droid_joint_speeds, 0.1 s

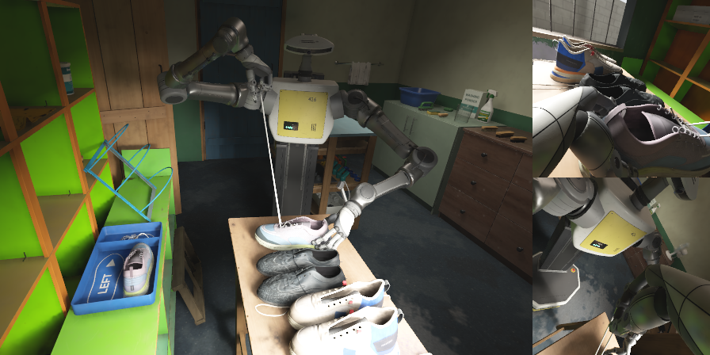R joints 78 68 -34 109 -46 95 114, 403 -172 656, 25 12 -96, -68 72 -9, 0, tips 16 36 137, 22 44 120, 7 47 80, -11 43 72. L joints 43 51 -72 105 10 -24 121, 646 66 242, 3 -77 -64, -100 -5 1, 65, tips 11 -5 134, 28 -87 136, 7 -88 136, -12 -91 131. Torso joints 685. Base. Camera 1520 -60 869, -90 -6 -43, -9 100 5

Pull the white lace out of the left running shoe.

[0.33, -0.04, -0.02, -0.08, 0.08, 0.09, 0.16, 1.00, 0.000, 0.000, 0.000, 0.000, 0.000, 0.000, 0.000, 0.000, 0.000, 0.000, 0.000, 0.000, 0.00, -0.01, 0.00, -0.01, 0.00, 0.01, 0.00, 0.51, 0.000, 0.000, 0.000, 0.000, 0.000, 0.000, 0.000, 0.000, 0.000, 0.000, 0.000, 0.000, 0.000, 0.000, 0.000, 0.00]
